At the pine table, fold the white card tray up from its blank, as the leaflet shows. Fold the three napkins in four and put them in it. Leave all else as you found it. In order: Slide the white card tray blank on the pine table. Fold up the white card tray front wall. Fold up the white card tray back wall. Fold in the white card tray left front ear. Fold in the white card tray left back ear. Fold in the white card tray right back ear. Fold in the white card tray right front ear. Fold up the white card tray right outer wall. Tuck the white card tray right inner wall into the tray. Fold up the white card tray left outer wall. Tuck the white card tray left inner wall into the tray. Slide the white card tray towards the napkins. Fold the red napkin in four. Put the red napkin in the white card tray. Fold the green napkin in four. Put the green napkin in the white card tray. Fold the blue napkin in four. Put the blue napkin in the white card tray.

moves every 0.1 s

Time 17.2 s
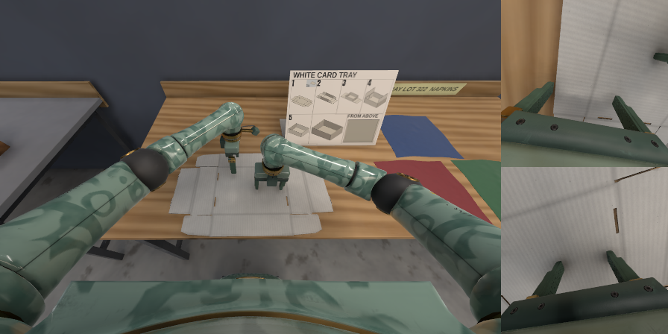C554 R519643329501600500600499500080e582583293 L487638359500600495499495400110e446573302 E500554

L500509502
R501505500 L500508500
hold
hold
L500500501
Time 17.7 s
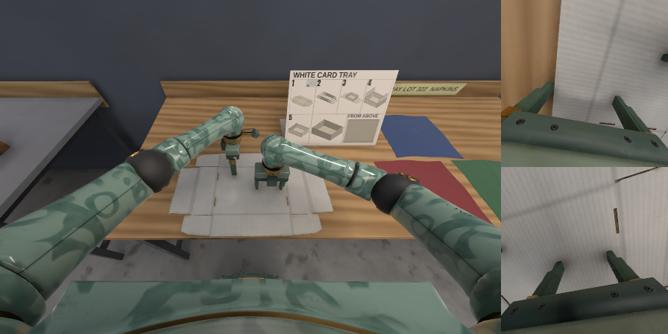C554 R519643329501600500600499500080e582583293 L487641359500600495499495400110e448574302 E500554

hold
hold
L500500499
L500500497
L500501497
L500501496
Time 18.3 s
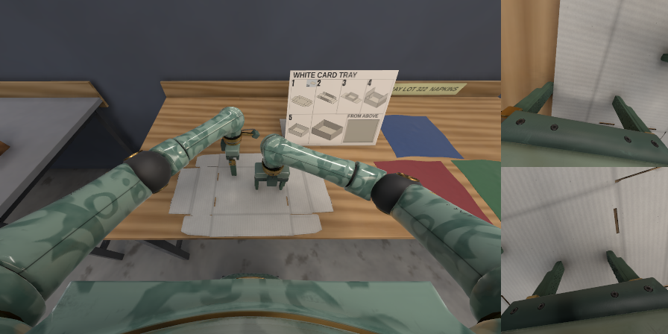C554 R519643329501600500600499500080e582583293 L487641359500600496499496400110e447575301 E500554

L500500495
hold
L501501497
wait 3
L501500497
L501499497
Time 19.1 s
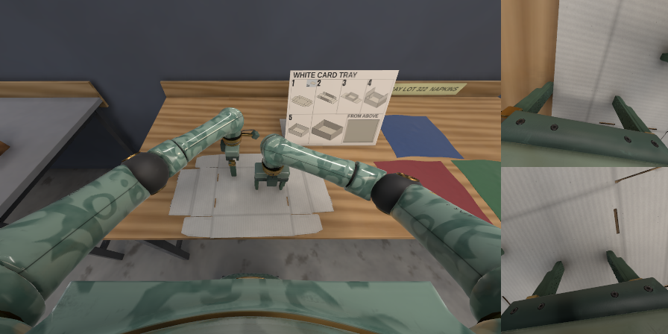C554 R519643329501600500600499500080e582583293 L487641358500600496500496400110e446575301 E500554

L501498497
L501497497
L502496497
L502496497
L502495497
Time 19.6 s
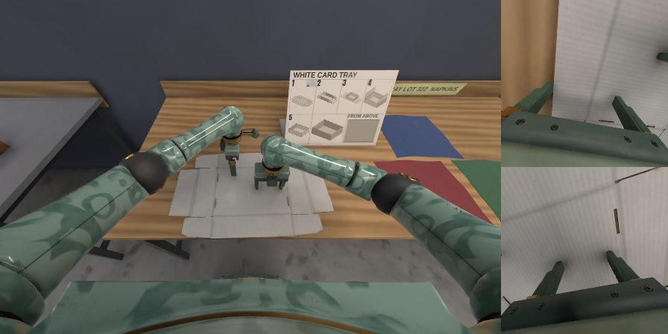C554 R519643329501600500600499500080e582583293 L487639358500600496500496400110e445575301 E500554

L502494496
L502494496
L501494496
L499493498
L500494499
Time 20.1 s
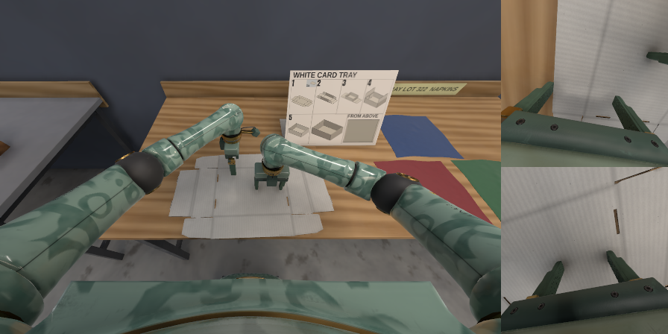C554 R519643329501600500600499500080e582583293 L487636356500600495499495400110e443575301 E500554

L500496499
hold
hold
hold
L501503502500499500500
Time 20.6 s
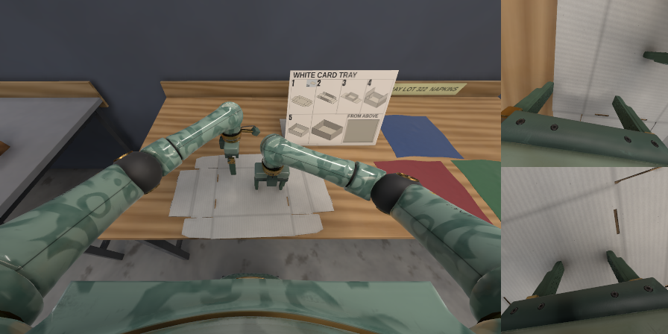C554 R519643329501600500600499500080e582583293 L487635356500600495499495400110e442575302 E500554

L501506504500498500500
L501507505501498500500
L502507505501498500500
L501507504
L500507503500499500500
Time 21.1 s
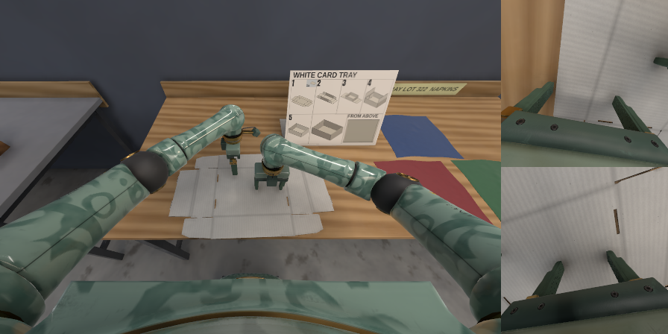C554 R519643329501600500600499500080e582583293 L488639358500600496503496400110e446575302 E500554

L500508501
L501507500
L500504500
hold
hold
hold
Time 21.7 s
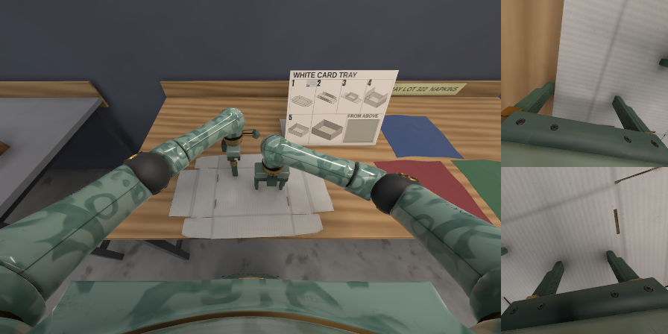C554 R519643329501600500600499500080e582583293 L488641358500600496503496400110e447575301 E500554

L500501498
L500501496
L500500495
L500500494
L501498492
